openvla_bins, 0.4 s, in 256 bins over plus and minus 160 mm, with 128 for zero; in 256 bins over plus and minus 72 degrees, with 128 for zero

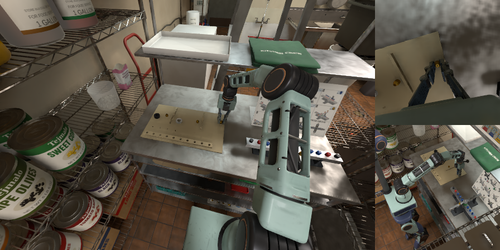R 219 -28 891, -1 66 75, 97 18 -15, 17. Base. Camera 678, 0 -66 -75

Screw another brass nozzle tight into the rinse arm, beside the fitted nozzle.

151 130 84 128 119 117 0 128 128 128
